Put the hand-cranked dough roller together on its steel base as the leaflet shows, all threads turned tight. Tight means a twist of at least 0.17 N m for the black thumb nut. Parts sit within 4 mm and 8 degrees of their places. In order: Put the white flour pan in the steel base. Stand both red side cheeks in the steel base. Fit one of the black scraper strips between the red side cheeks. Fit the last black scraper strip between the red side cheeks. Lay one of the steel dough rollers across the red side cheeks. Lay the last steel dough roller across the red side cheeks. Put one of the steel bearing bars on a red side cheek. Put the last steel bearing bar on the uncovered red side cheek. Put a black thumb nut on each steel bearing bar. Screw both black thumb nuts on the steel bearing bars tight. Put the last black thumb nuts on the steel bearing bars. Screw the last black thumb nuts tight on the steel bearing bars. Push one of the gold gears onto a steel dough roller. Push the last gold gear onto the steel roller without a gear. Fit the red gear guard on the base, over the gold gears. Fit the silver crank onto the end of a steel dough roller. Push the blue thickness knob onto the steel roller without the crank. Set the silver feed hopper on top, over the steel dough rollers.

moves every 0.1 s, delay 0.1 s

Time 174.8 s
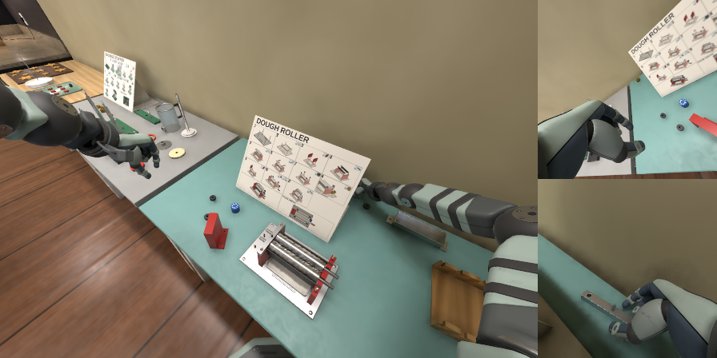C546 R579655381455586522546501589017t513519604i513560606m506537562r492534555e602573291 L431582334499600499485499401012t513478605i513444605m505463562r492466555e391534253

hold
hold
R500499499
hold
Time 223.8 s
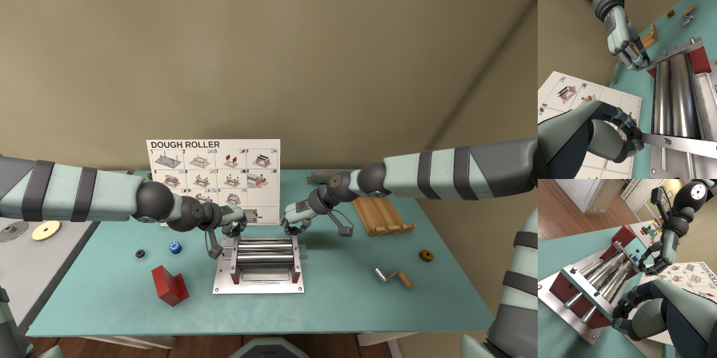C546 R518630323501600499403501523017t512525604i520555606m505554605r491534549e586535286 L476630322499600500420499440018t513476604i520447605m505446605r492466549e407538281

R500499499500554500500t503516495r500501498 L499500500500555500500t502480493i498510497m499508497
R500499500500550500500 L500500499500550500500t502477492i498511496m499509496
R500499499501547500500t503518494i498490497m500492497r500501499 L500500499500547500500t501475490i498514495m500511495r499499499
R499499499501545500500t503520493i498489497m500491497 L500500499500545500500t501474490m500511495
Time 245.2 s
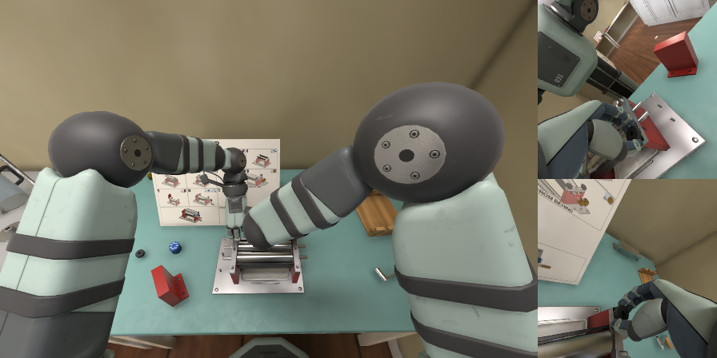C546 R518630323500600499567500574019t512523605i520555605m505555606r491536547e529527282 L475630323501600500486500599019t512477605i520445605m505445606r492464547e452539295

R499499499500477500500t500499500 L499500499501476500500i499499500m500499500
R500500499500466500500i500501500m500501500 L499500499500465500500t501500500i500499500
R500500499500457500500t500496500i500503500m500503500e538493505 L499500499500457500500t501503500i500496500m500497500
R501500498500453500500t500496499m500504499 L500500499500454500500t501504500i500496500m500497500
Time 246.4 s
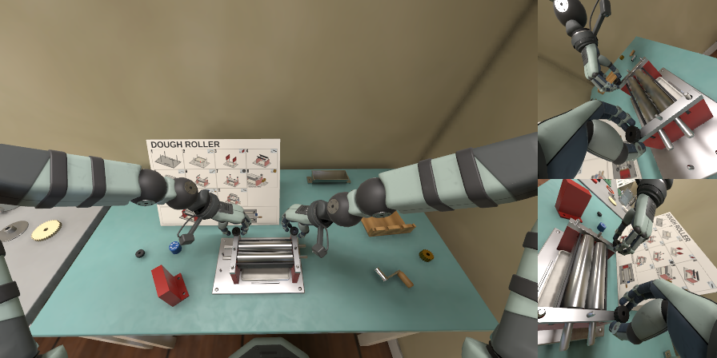C546 R518630323501600499411501546027t513519604i520559605m505559605r492534554e581531285 L475631322499600500409499459027t513480605i520441605m505440605r492466553e415532281

R501499500500446500500r500500502 L501499500501448500500e523484498
R501500500500451500500r500500501 L501499500501452500500
R500500499500454500500 L501499499501454499500
R499499499500456500500 L501499499500455499500
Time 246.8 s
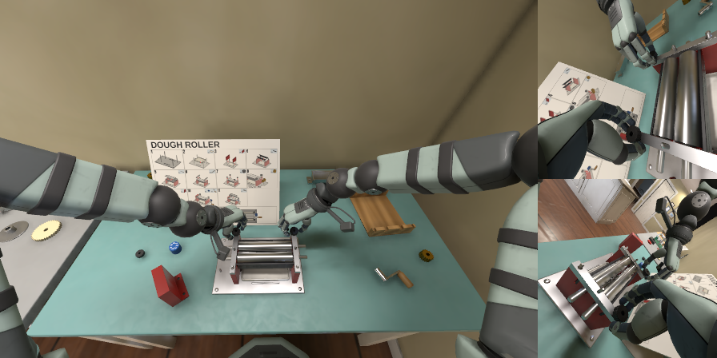C546 R518631323500600500403500475027t513520604i520559605m505559605r492534555e576535291 L475631322498600500457499410027t513480605i520441605m505440605r492467555e429524280

R500499498500457500500 L501498499500457499500
R500500498500455500500 L501499499500455500500e565497498
R500500498500452500500 L501499499500451500500e556505501
R499500499500449500500 L500499499501448499500
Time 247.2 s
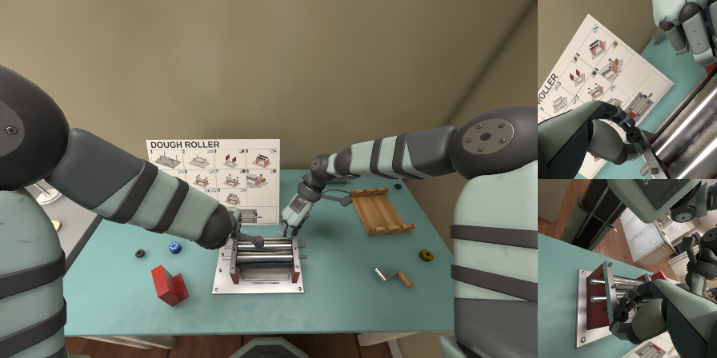C546 R518630323499600500432500427027t513520604i520559605m505559605r492534555e565537296 L475630322498600499511499401027t513480605i520441605m505440605r492467555e450521279

R498500499501445499500 L499499499501444499500
R498499498501456499500 L499500499501455500500e526515509
R499498498500477500500 L500499498500476500500
R500499499
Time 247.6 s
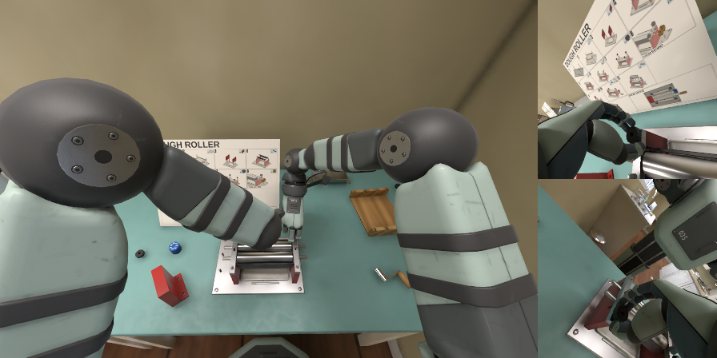C546 R518630323499600500493500400027t513520604i520559605m505559605r492534555e543538297 L476630322499600499572500430027t513480605i520441605m505440605r492467555e467526281

R500500499500500500500
hold
hold
hold
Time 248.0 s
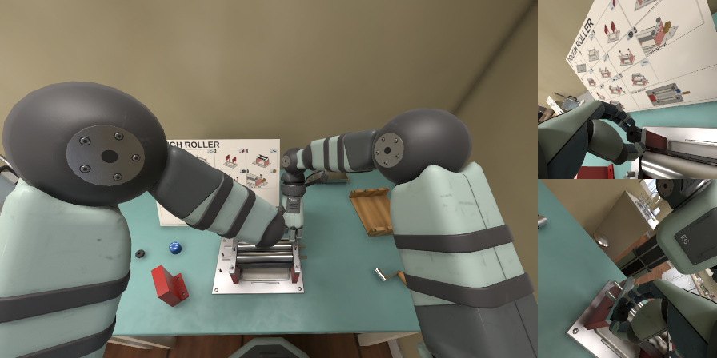C546 R518630323499600500493500400027t513520604i520559605m505559605r492534555e543539297 L476630322499600499572500430027t513480605i520441605m505440605r492467555e467526281

R500500499500502500500t500503500i500496500m501497500 L499500500500502500500t500496500i500504500m500503500
R501500499501505499500t500504500i500495500m501496500 L499500500500505500500t500495500i500505500m500505500
R501500499501512499500t500504500i500494500m500496500 L500500499500512501500t500495500i500506500m500505500
R500499499500521500500t500504500m500496500 L500499498500520500500t500496500m500505500
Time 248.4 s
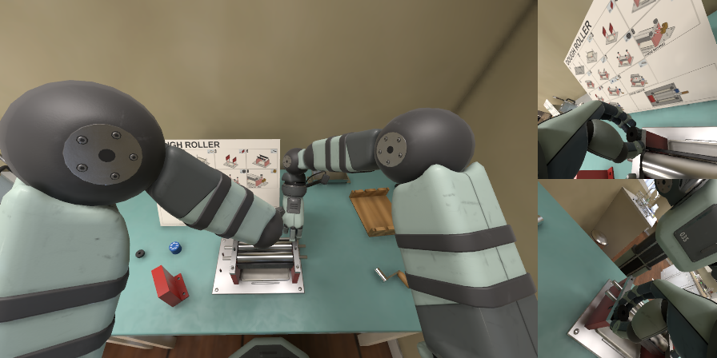C546 R518630323500600501485501401021t513522604i521555606m506556605r492534555e545538297 L476630322499600499566500425021t513477605i520445606m505444605r492467555e466526280

R500499499500532501500t501506499i499496499m500497499 L499499498500532500500t500492498i499504499m500503499
R500499499500540501500t503522493i498488496m500490496r500500498 L500500499500540500500t502477491i498512495m499510495r500499498
R500499499500545500500t505535483i497482492m499484492 L500500499500545500500t504466482i497519492m499516491r500500497
R499499499500546500500t505535482i497481492m499483492r500500497e546499491 L499500499500546500500t503469485i498517493m499514493
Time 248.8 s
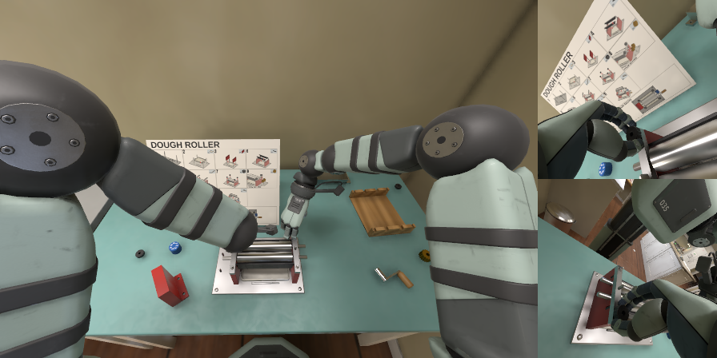C546 R518631323500600501436501423016t512525604i521554605m506555605r492534554e561537296 L475630322498600499519499402016t513475604i520446605m504446604r492466554e454522280

R499498499500545500500t505531485i496482493m499484493 L499500499500545500500t503468484i498518493m500516493r500500498
R499498499500544501500t505524490i496486495m499488495r500500498 L499499499500544500500t503467483i497519493r500500498
R499498499500543501500t505520493i496489497m499489496r500500498 L499500500500543500500t503469485i497517494m501515494r500500498e434516500
R500498499500545500500t504517494i497490497m499491497r500500498 L499500500500546500500t503471487i496515494m500514494r500500498e454513496
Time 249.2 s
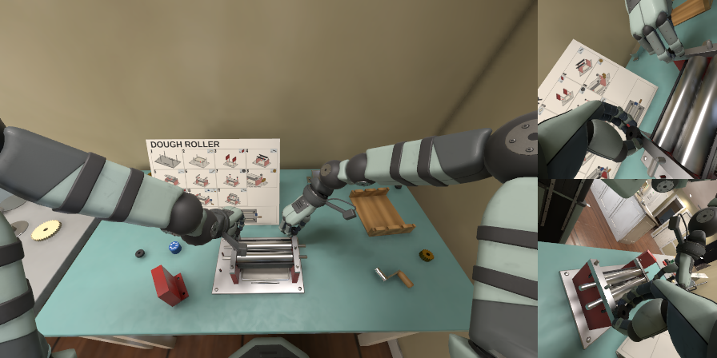C546 R518630323500600500403500476016t512525604i521553605m505554605r492534552e577536291 L476630322499600500458499409016t513475604i521446605m505446605r492466551e426526281

R500499499500549500500t503517494i498490497m500493497r500500498 L499500500500550500500t502474489i497514495m500512495r500500498
R500499499500553500500t502514496i498491497m500494498r500500498 L500500500500555500500t502478491i497512496m499510496r500500498
R500499499500556500500r500501498 L499500501500557500500t501481493i499510497m500508497r500499498
R500499499500554500500t502516495i498490497m500492497r500501498 L499500501500555500500t501482494
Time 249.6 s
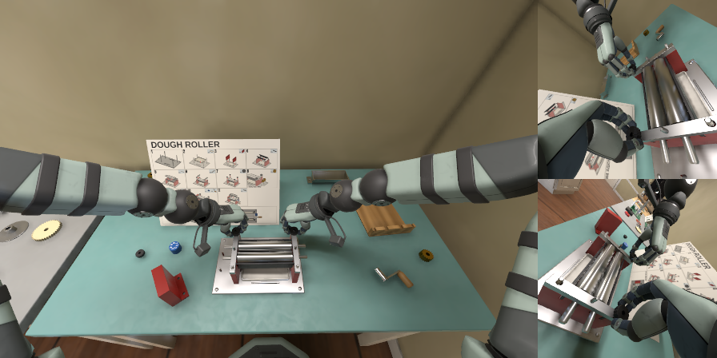C546 R518631323501600499413501548017t512524604i520554606m505554605r492534549e581531285 L476631322499600500407499463017t513475604i520446605m505446605r492466549e414533281

R500499499501550500500t503519494i498489497e468484499 L499500500500551500500m500507497
R500499499501547500500t504520493i498489496m500491496r500501499 L500500500500549501500m500508497r500499499
R500499499500545500500t504521493i498488496m500490496r500501499e440483500 L500500500499546501500t500480493i497511496
R499499499500545499500e431487498 L499500500499545501500t500478492i497512496m500509496
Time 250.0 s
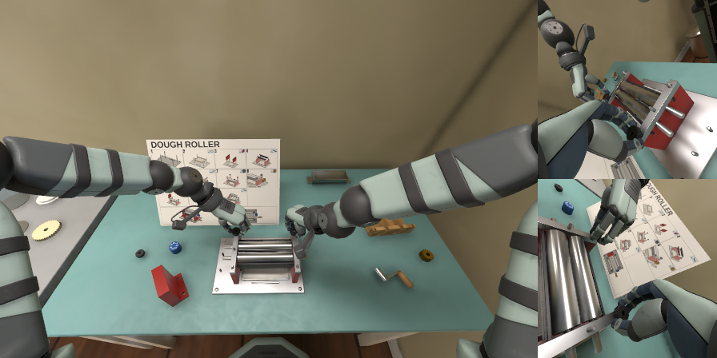C546 R518631323500600499463501593017t513524604i520554606m505554605r491536548e564524284 L475631323500600501405500531017t514475604i521446605m506446605r492465547e421536288

R499499499500547499500m499490496 L499500499500547501500t500477491i497513496m499510496r499499499
R499499499500550500500 L500500499500550501500t500476490i498515495m499512495
R499499499500553500500 L500500499500553501500t501476490
R499499500500556499500t503519493m500491496e452514500 L501500499500556502500
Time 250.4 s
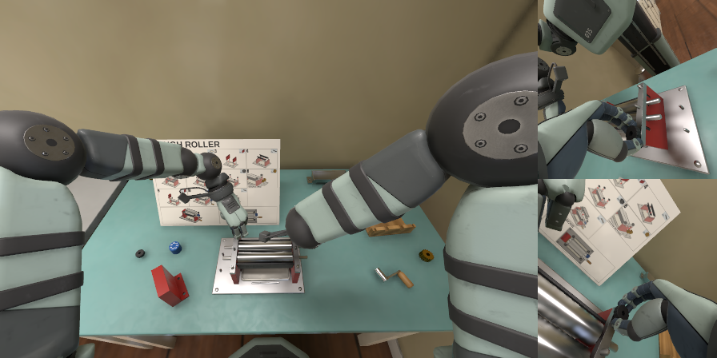C546 R518630323500600498531502595017t513525604i520554606m505554605r491536547e537523281 L475630323502600501447500585016t512474604i521446606m505445605r491464547e439538294

R499499499500549499500e473519511 L501499499500549502500t502477491
R499499499500529500500 L501499499500527501500
L501499499500509500500t502478491i497513495m500511495
Lt502479492
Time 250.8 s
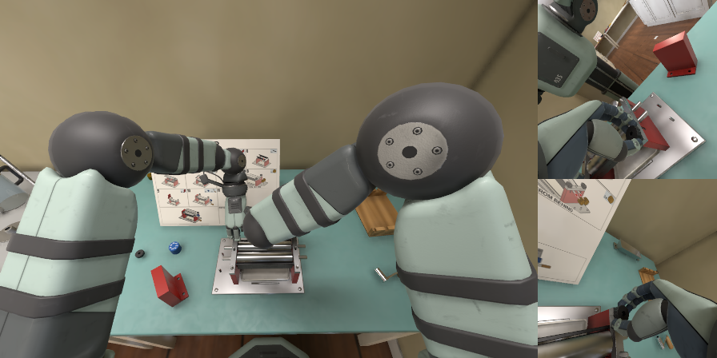C546 R518630323500600499570501571017t512524604i520553606m505554605r491536547e530527283 L475630322501600500490500599016t512474604i521446605m505445605r491464547e453539295

Rt503518494i498490497m500492497 Lt502480493i497512496m500510496
R499499499500500500500t503521493i498488496m500490496
Lt502479492
R499499499500499500500t502513497i499492498m500494498 L500500499500499500500t501487496i499508498m500506498
R499499499500498500500t501502500i500499500m500499500 L500500499500497500500t500498500i500501500m500501500
R499499499500493500500t500499500i500501500m500501500 L500499499500493500500t500501500i500499500m500499500
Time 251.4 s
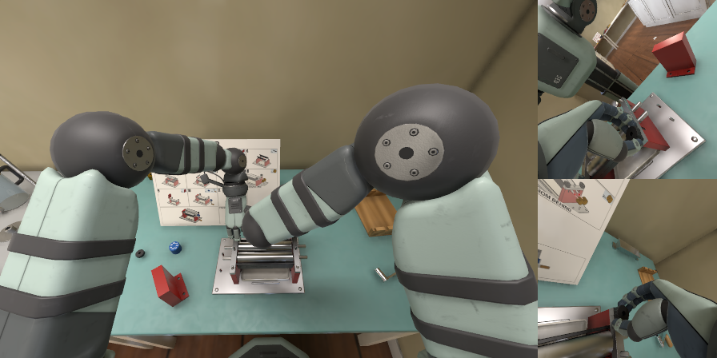C546 R518630323500600499570501572017t512524604i520554606m505554605r491536547e530527283 L475630323501600500489500599017t512475604i520446606m505445605r491464547e453539295

R499499499500486500500 L500500499501486500500
R499500499500476500500t500499499i500501499m500501499 L499500499500477500500t500500499i500499500m500499500
R500500499500465500500 L499500499500466500500t500501500
R500500498500458500500t500496500i500504500m500503500 L499500499500457500500t501503500i500497500m500497500
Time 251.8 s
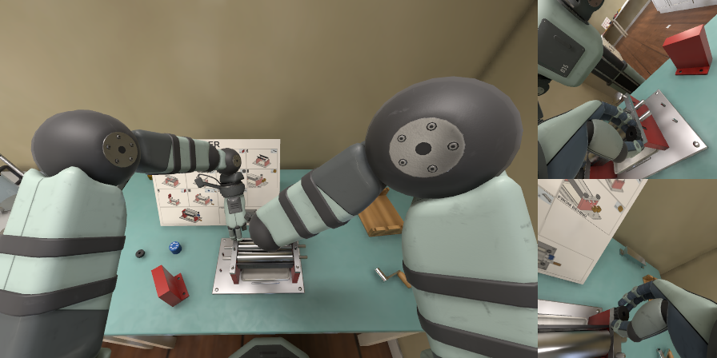C546 R517630323500600499549501587021t512522604i520556606m505557605r491536547e535525283 L475631323500600500465500594021t512477604i520444606m505443605r491464547e443538295

R501500498500454500500t500496500m500503500e552496508 L500499499500453500500t501504500i499496499m500497499
R502500499500453500500m500504500 L500499499500453500500t500502500
R503500499500454500500t500499500m500501500r500499501 L501499498500454500500t500501500i500499500
R503500499500456500500r500499504 L501499498501456500500r500500501
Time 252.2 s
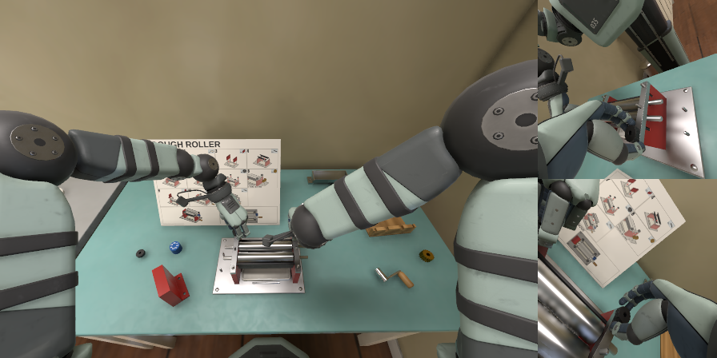C546 R518631323501600499486501599028t512519604i520559606m505560605r491536547e560525286 L475631323500600500415500552028t512480604i520440605m505440605r491464547e426536290

R502500498500455500500m500499500r500498505e557513498 L501499498501456500500t500501500m500501500r500501502
R501499498500452500500t501501500r500498505e541510495 L501499499501453500500r501502505
R500498499501448500500r500499505 L501499499500449499500m500501501r501502506
R500498500500445500500 L500499499500446499500r501502505e491492486
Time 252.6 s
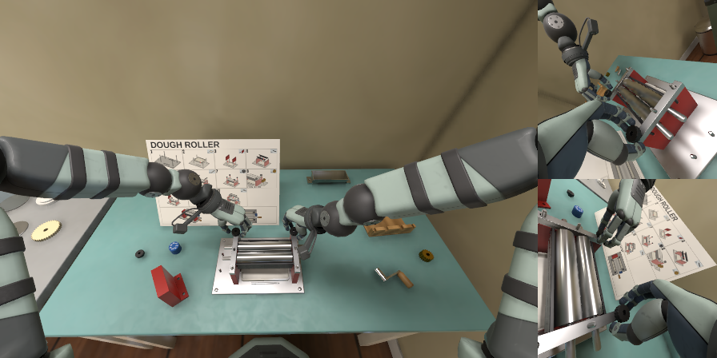C546 R518631322501600499428501569028t512519604i520559606m505560605r492533552e579530285 L475631322499600501401499488028t512481604i520441606m505440605r491465550e415533282

R501499500500444500500 L501499499501445500500r500500504
R501500500500446500500 L501499499501447500500
R500500499500450500500 L501499499501451500500m501500500e535483502
R500500499500453500500 L500499499500454500500r500500501e546485505
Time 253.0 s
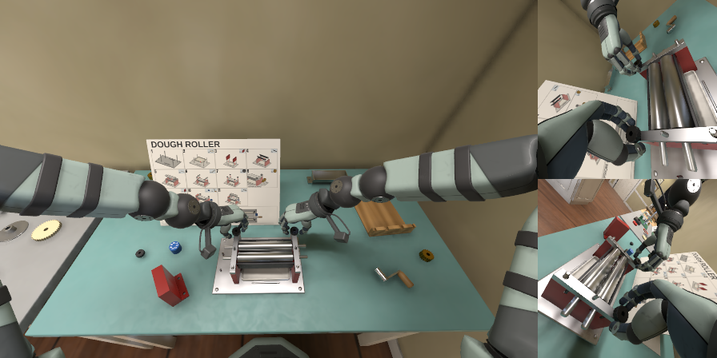C546 R518630323501600500400501500027t513519604i520559606m505560605r492534555e579535289 L475631322499600500436499423028t512481604i520441606m505441605r492466555e423527280

R499499499500455500500 L501499500501455500500e558486505
R500499499500457500500 L501499500501456500500
R500500498500455500500 L501499499500455500500
R500500498500452500500 L501499498500452499500
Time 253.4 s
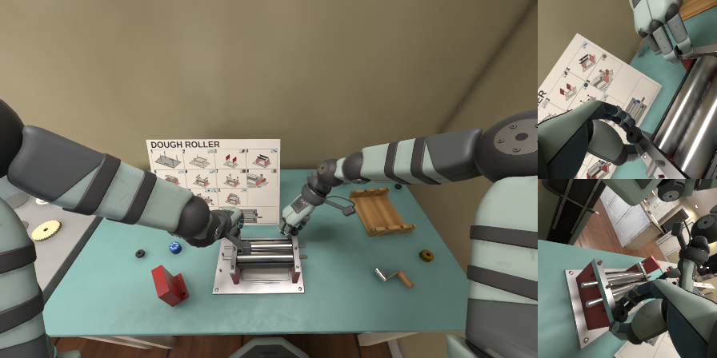C546 R518630323500600500420500440027t513519604i520559606m505560605r492534555e566537295 L475630322498600500494499400028t512481604i520441606m506441605r492466555e448522280

R499500498500449499500 L500499499501448499500
R499500499500446499500 L499499500501445500500e544514504
R498499499500456499500 L499499499501454500500e523518512
R498499499500478500500 L499500498500476500500
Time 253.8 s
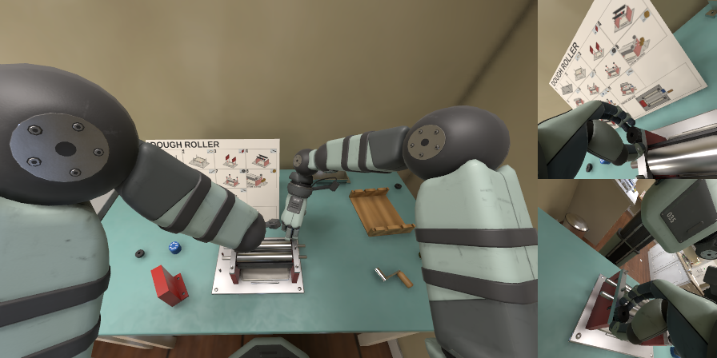C546 R518631323500600500482500402027t513519604i520559606m505560605r492534555e544539297 L475630322499600500563500422028t512481604i520441606m506441605r492466555e466526281

R499499499500494500500
hold
hold
hold
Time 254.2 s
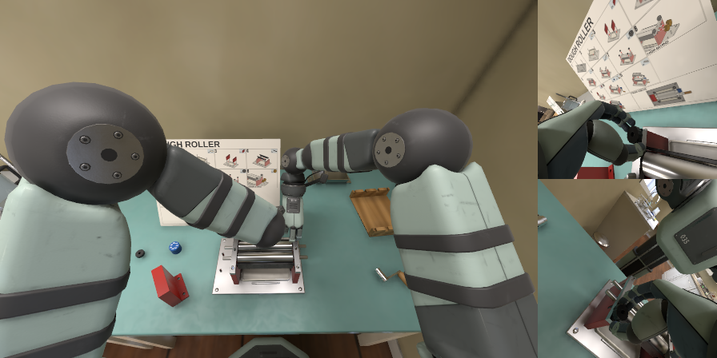C546 R518630323500600500493500400027t513519604i520559606m505560605r492534555e543539297 L475630322499600499572500430028t512481604i520441606m506441605r492466555e467527281

R500500499
hold
Rt500501500i500497499m500499500 Lt500499500i500503500m500502500
R500499498501501500500t500504500i500493499m500495500 L500499499500501500500t500496500i500506500m500505500
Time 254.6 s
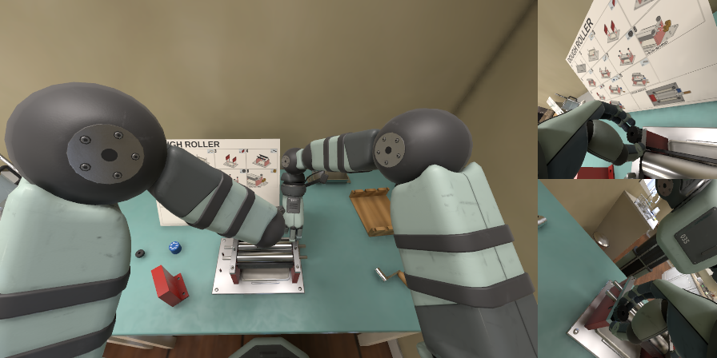C546 R518630323500600500493500400027t513519604i520559606m505560605r492534555e543539297 L475630322499600499572500430028t512481604i520441606m506441605r492466555e467527281

R500499499501504500500i500494500 L500499499500504500500m500505500
R500499499500512500500t500504500m500495500 L500499499501512500500t500496500i500506500m500506500
R500499499500520500500t500504500i499501500m500495500 L500500499500520499500t500496500i500501499
R500499499500530500500t500499500i499499499m500499500 L500500499500531500500t501494499i499505499m499503499
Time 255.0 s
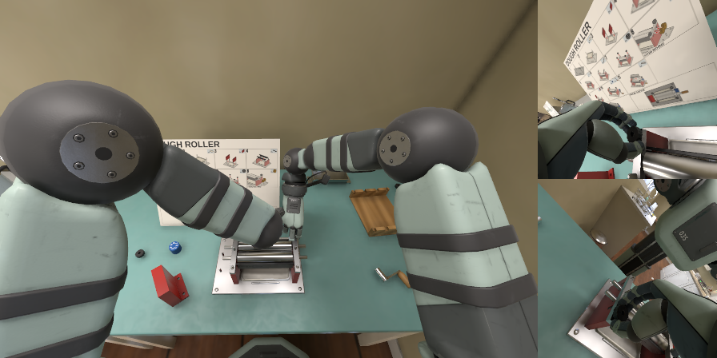C546 R518630323500600500481500402020t512522604i521555606m505555605r492534555e548538297 L475630322499600500563501422020t513478604i521445606m506445606r492466555e464525281

R500499499500539500500t502511497i498492498m500495498r500500499 L500500499500539500500t502482494i498510496m499508495r500500498
R500499499500544501500t503523492i498486496m500489495r500500498 L500500498500544500500t503472488i497516494m499513493
R500499500500546501500t503523492 L500500498500546500500r500500497
R499499500500545500500t503525490i498486495m500488494r500500497e542498489 L499500499500545500500t502473488i498516494m500514494e427509507
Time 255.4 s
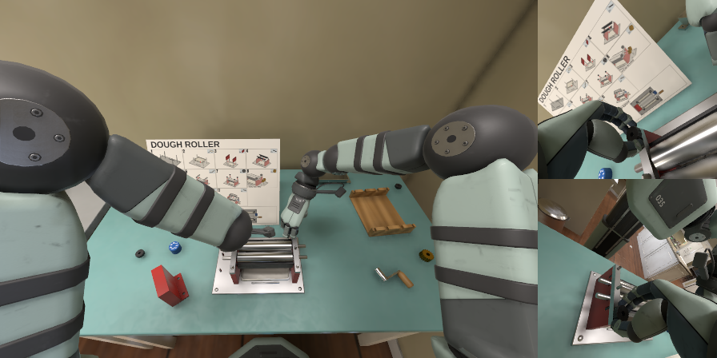C546 R518630323500600500432500427017t512524604i520554605m505554605r492534554e566537295 L475630322499600500512500401016t514475604i520446605m505446605r492466554e447523281

R500499499500543500500t504527488i498484494m499487493 L499500499500544500500r500500498
R500499499500542500500t504525490i498485495m499488494r500500498 L499500499500544500500t502472488i497517494r500500498e433518499
R500499499500545500500t503521493i498488496m500490496r500500498 L500500499500547501500t502472487r500500498e455512493
R500499499501548500500t503521492r500500498 L500500499500550501500t502470486m499515493r500500498e469512495
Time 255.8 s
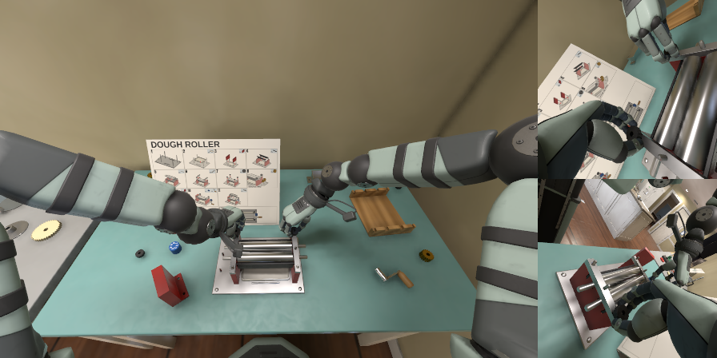C546 R518631323501600499402501481016t512524604i522553605m504553605r492534551e580536290 L476631322499600500451499413016t513475604i520447605m505447605r492466551e421528280

R501499499501552500500r500500498 L500500500500553500500i498518493r500500498
R500499499500553500500t504524490i497487495m499488494r500501498 L499500500500555500500i498518493r500500498
R500499499500552500500t505527488i496485494m499486493r500501498 L499500500500554500500
R500499499500551500500t506530486i496484493m499485492e472484499 L499500500500552501500
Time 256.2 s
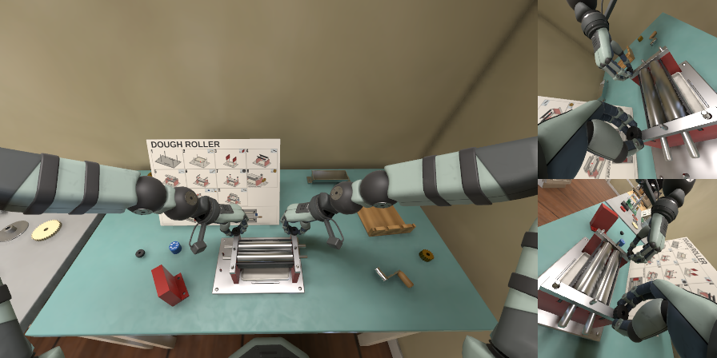C546 R518631323501600499415501552016t511524604i521553605m505554605r492534549e580530285 L476630322500600500405500470016t513475604i521447605m504447605r492466549e415534282

R500499499501539500500t507527489i497485495m499486494r500501499 L499500500500540500500t501470486r500499499
R500499500501520500500t507528488i497484494m499485493r500501499 L499500500500521500500
Rt507525490i497486495m499487494
Rt508529487i497485494m500486493r500501499
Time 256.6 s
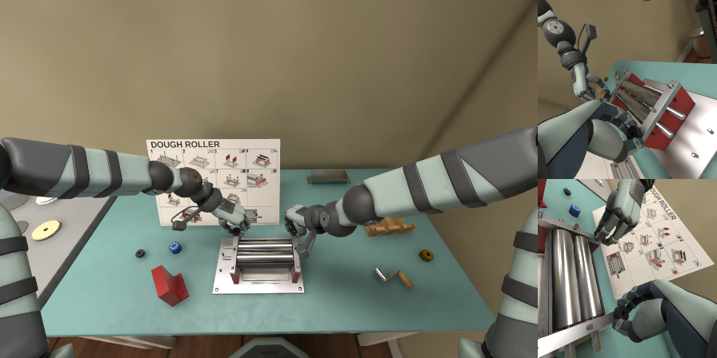C546 R518631323501600499445501584016t510525604i521553605m505554605r492535547e572527285 L476630322501600500401501515016t514475604i520446606m504447605r492465548e418536286

Rt508530486i497484494m499485493 Lr500499499
hold
hold
R500499499500517500500 L500500500500516501500t499471487
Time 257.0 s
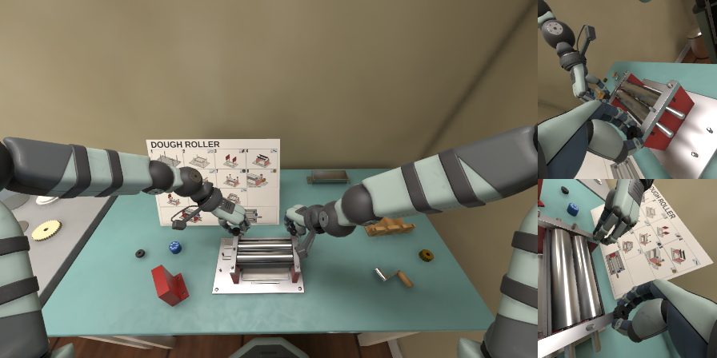C546 R518631323501600499445501584016t511525604i521553605m504553605r491536547e572527285 L475631323501600500401501515016t514475604i520446606m504447605r492464547e418536286

R500499499500531500500 L500500500500530501500
R499499500501525500500 L499500500500525501500
Ri496483493
Lt498471487m501514494
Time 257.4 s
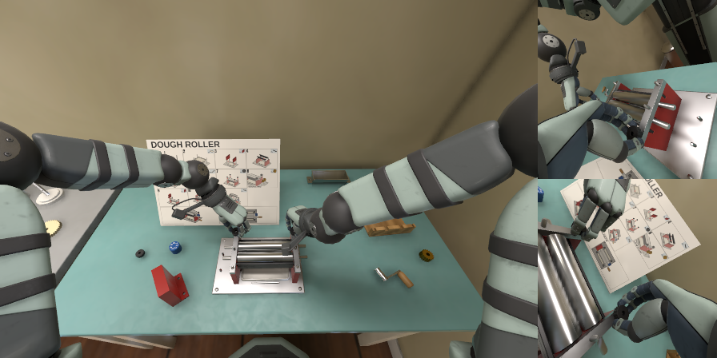C546 R518631323501600499472501596016t510525604i521553605m504553605r491536547e559523284 L476631323500600500409500542016t514475604i520446606m504447605r492464547e424537290

hold
hold
R501499499499517499500 L499500499500517501500
R501499499499531500500 L499500499500531501500
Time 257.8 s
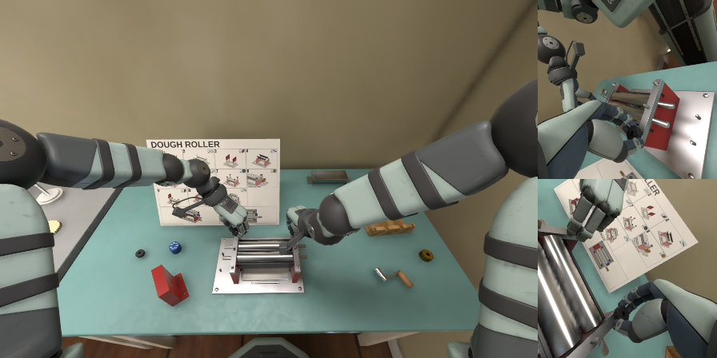C546 R518631323500600499474501597016t510524604i519553605m504553605r491536547e554522283 L475630323500600500410500544016t514475604i520446606m506446605r492464547e426537291

R500499499500525500500 L499500499500525501500t497471486
R501499499501511500500t510530486m501486493
L499500499500502501500
R501499499
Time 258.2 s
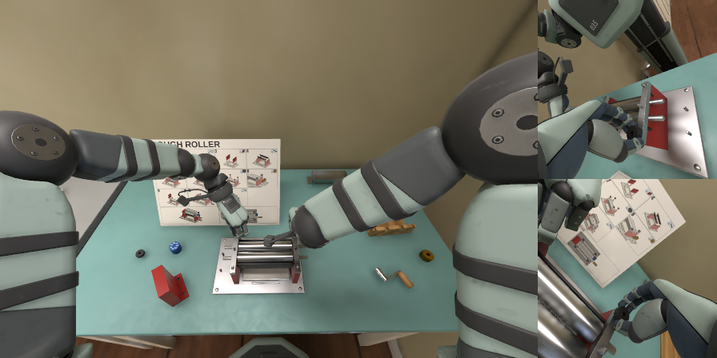C546 R518631323500600499502501600016t510524604i519553605m505554605r491536547e545522282 L476630323500600500426500567016t514475604i520446606m506446605r492464547e431537292

hold
hold
R499499499499517500500e482503500 L499500499500517501500
R499499499499531500500 L499500499500530501500
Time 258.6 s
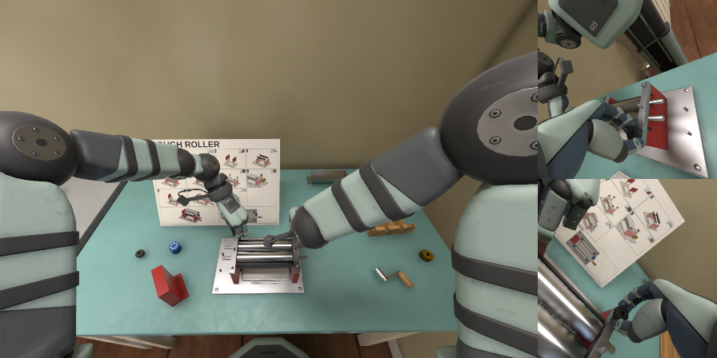C546 R518631323500600499509501600016t510524604i519553605m506553605r491536547e542522282 L475630323501600500431500573016t514475604i520446606m506446605r492464547e433538293

R499499499500526500500 L499500499500525501500t496471486
Rt513531485
hold
L499499499500501501500
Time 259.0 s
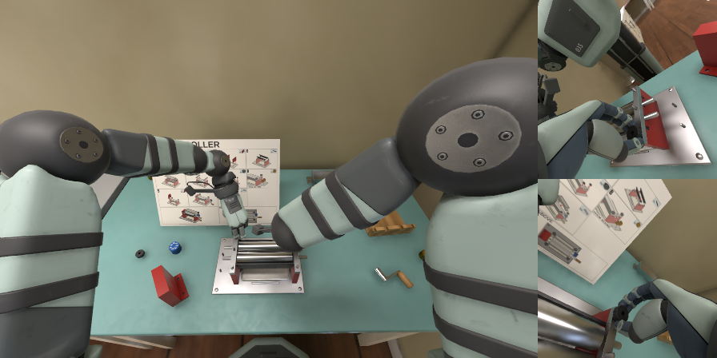C546 R518631323500600499531501595016t507525603i519553605m506553604r491536547e536523281 L475630323500600500448500586016t515475604i520446606m506447605r492464547e439538295

hold
Lt494471486
Rt512524490i499487495m499489495 L498500499500503500500
Rt505508498i500495499m500496499 L498500499501517500500
Rt500499500i499500500m500501500 L499499499501530501500
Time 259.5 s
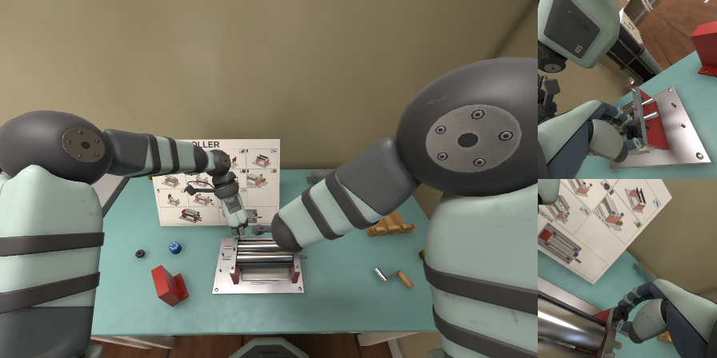C546 R518631323500600499531501595016t507524603i520553605m505553605r491536547e536523281 L476631323501600500456501590016t514475604i520446606m506446605r492464547e442539295

Ri499501500 L499499499500525501500
Rt501500500i499501500 L499499499500511501500
R499499498t501500500i500501500m500501500
Rt501498500i499503500m500503500 Lt513480491m498512494
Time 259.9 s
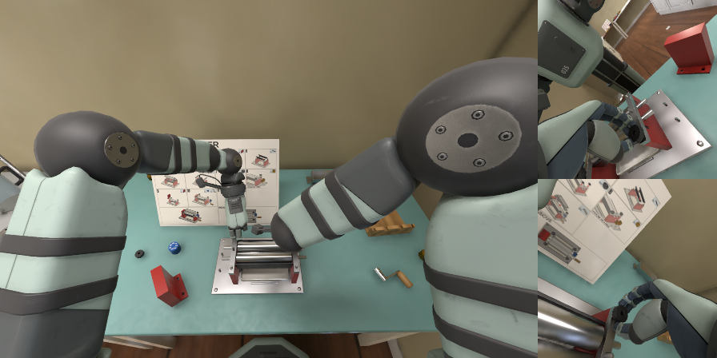C546 R517630323500600499531501595020t507522604i519556606m506555605r491536547e535523281 L476631322501600499477501597000t503456595i520449605m506452604r492464547e448539295

R498499499500500499500t502494500i499506499m500506500r500499502 Lt511490497i497518493m498513494
Rt503495501i500505499m500506500r500499504
Rt504497500m500504500r500499505 Lt512490496i498518493m499514493
R498500500t503500500i501500500m500501500r500499505 Lt512490496i499519493
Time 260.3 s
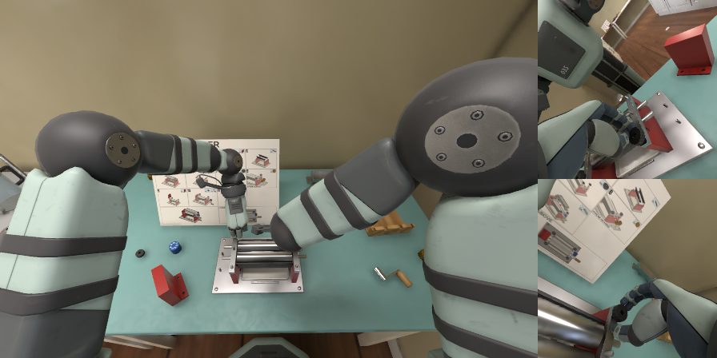C546 R518630323501600499531501595031t510518604i519562605m506561605r492535550e535523281 L476630322501600499477501597000t503455596i518450605m503452605r492464547e449539296

Rt502501500m500499500r500499504 Lt509499500i499511496m501508495r500501502
Rr500499504 Lt508514506i498499499m505497499r500501504
Lt507524507i497489500m505489500r500503506
Rt501500500 Lt508528508i499489500m502489501r500502506
